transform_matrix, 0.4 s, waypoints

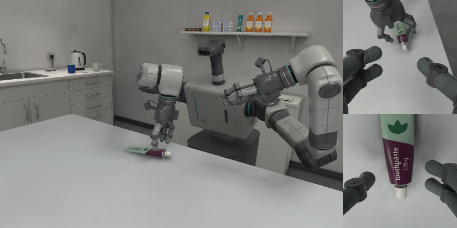R 690 65 54, 2 -14 -99, -98 -22 1, 57, tips 0 -38 145, 12 36 146, -12 37 146. L 624 279 231, 20 -83 -52, -93 1 -37, 40, tips 0 29 145, 12 -28 146, -12 -28 146. Camera 1306 567 395, -77 -57 -28, -61 79 4
right matrix: 0.219 -0.975 0.025 0.690 -0.966 -0.221 -0.136 0.065 0.138 0.006 -0.990 0.054; gripper: 0.057; thumb: 0.000 -0.038 0.145; index: 0.012 0.036 0.146; middle: -0.012 0.037 0.146
left matrix: -0.316 -0.928 0.199 0.624 -0.553 0.009 -0.833 0.279 0.771 -0.373 -0.516 0.231; gripper: 0.040; thumb: 0.000 0.029 0.145; index: 0.012 -0.028 0.146; middle: -0.012 -0.028 0.146

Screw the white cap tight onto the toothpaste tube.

right matrix: 0.220 -0.975 0.025 0.689 -0.966 -0.221 -0.136 0.075 0.138 0.006 -0.990 0.116; gripper: 0.058; middle: -0.012 0.037 0.147
left matrix: -0.315 -0.928 0.199 0.624 -0.553 0.009 -0.833 0.279 0.771 -0.373 -0.516 0.231; middle: -0.012 -0.028 0.147
